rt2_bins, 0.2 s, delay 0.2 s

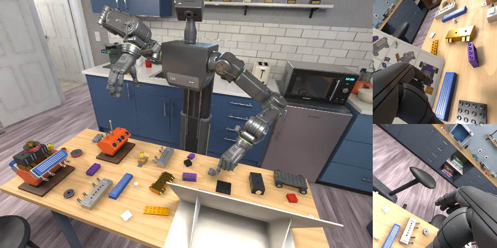R 552 12 1274, 0 0 -100, 100 0 0, 81, tips 13 -10 103, 18 89 104, 3 90 105, -11 90 102, -24 88 86. L 428 378 972, -2 2 -100, -83 55 3, 60, tips 13 11 103, 13 -88 104, 5 -37 63, -8 -33 55, -18 -33 50. Base. Camera 1008 465 1508, -77 -37 -51, -46 89 4

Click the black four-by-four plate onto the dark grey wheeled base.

0 128 128 128 128 128 128 0 128 128 128 128 128 128 128 128 128 128 128 128 128 128 128 128 128 128 128 128 128 65 128 128 128 128 128 128 128 128 128 128 128 128 128 128 128 128 128 128
